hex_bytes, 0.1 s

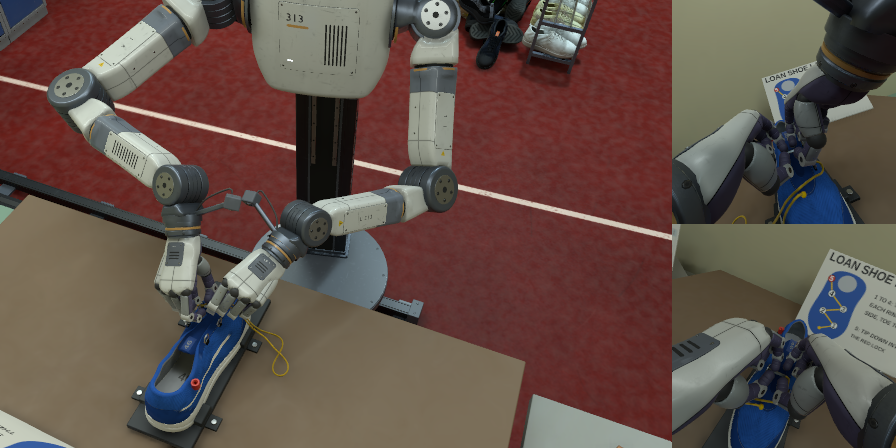R -186 962 621, 31 93 -19, -30 -10 -95, 5, tips 17 33 106, 18 62 108, 7 43 74, -10 40 66, -21 39 59. L -172 954 613, -58 75 -31, 29 54 79, 0, tips 17 -36 107, 19 -50 109, 7 -45 63, -10 -43 56, -22 -42 51. Base. Camera 1945, 3 76 65, 100 -4 0

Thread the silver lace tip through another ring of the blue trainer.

800800800800800800FFF7FD8377FB8087C47FF800800800800800800800800800800800800800800800FFF800800800800800800800800800800800800800800800800800800
